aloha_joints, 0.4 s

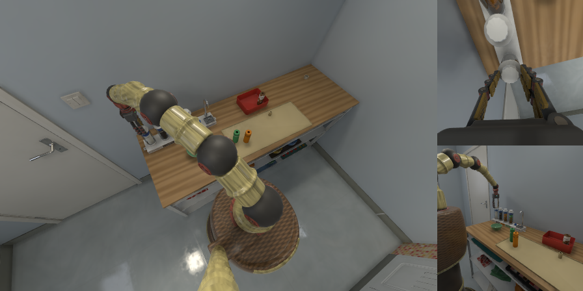R joints -23 55 16 50 0 60 -55, 764 306 225, 0 0 -100, -98 21 0, 52. Torso joints 402. Base. Camera 39 165 1054, 41 -23 -88, -48 -88 1
[-0.393, 0.952, 0.277, 0.865, 0.005, 1.039, -0.968, 0.39, 0.402, 0.000, 0.000, 0.000]

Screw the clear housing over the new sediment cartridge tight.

[-0.394, 0.959, 0.273, 0.856, 0.004, 1.051, -1.871, 0.39, 0.402, 0.000, 0.000, 0.000]
